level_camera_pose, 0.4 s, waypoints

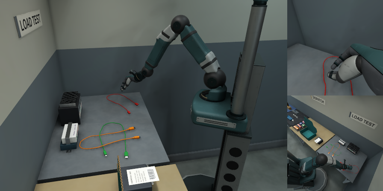R -148 590 1355, -61 77 -20, -31 0 95, 1, tips 15 35 124, 16 59 126, 6 44 74. Base. Camera 705, 0 43 90, 100 0 0
R463648589439577480469500595001t500500500i500500500m500500500 B500500500

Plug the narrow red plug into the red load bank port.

R463648587443580481463496593024t500483500i499517500m500500501
